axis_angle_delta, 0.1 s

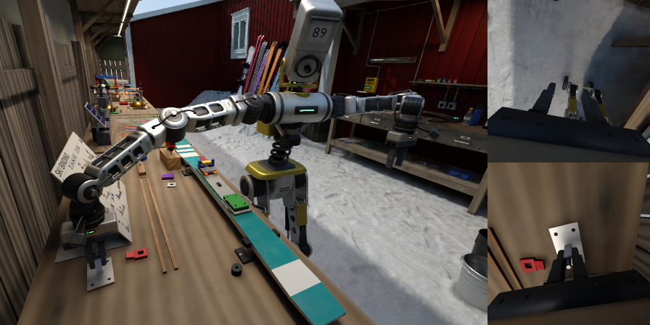R 242 -745 44, 0 0 -100, 7 -100 0, 13. L 370 222 234, 0 0 -100, 0 -100 0, 50. Base. Camera 819 -655 515, -82 45 -36, 46 88 6

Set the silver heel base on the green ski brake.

right position: 0.0 0.0 0.2; gripper: 0.0
base: 0.0 0.0 0.0
